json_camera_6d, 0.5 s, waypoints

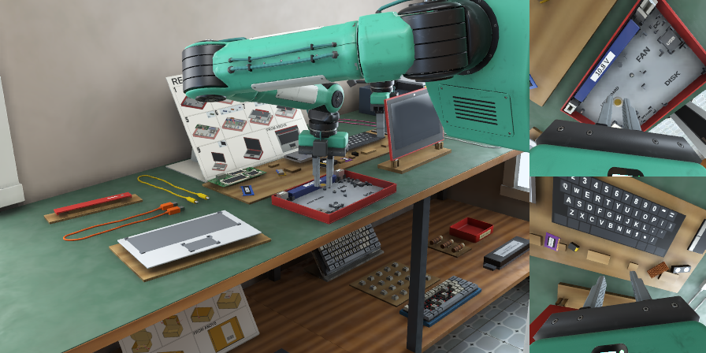R 347 -136 1877, 8 93 35, 34 -35 87, 45. L 141 12 1535, 2 94 34, 96 7 -26, 18. Base. Camera 582, -3 -94 -34
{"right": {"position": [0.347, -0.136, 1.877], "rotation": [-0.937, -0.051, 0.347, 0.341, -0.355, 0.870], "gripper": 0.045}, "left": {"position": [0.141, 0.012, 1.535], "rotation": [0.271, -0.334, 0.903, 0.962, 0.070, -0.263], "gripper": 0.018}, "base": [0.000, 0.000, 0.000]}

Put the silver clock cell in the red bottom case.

{"right": {"position": [0.415, -0.162, 1.971], "rotation": [-0.897, -0.114, 0.426, 0.439, -0.325, 0.838], "gripper": 0.045}, "left": {"position": [0.169, 0.033, 1.490], "rotation": [0.263, -0.333, 0.906, 0.964, 0.066, -0.256], "gripper": 0.013}, "base": [0.000, 0.000, 0.000]}
